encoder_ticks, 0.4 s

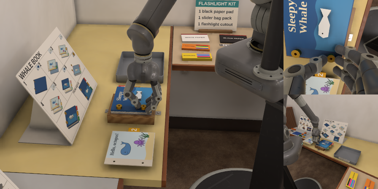R joints -89 36 -33 124 30 35 143, 280 377 78, 1 0 -100, -59 -81 0, 17, tips 0 -20 175, 30 18 177, 0 20 178, -30 17 177. Torso joints 757. Base. Camera -636 1039 804, 69 -50 -52, -59 -81 -1
1034,2457,1670,3457,2384,2451,3680,17,0,-20,175,30,18,177,0,20,178,-30,17,177,757,0,0,2048

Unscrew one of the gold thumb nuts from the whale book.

1127,2430,1773,3457,2282,2419,3382,1,0,-13,173,30,17,177,0,14,177,-30,16,177,757,0,0,2048
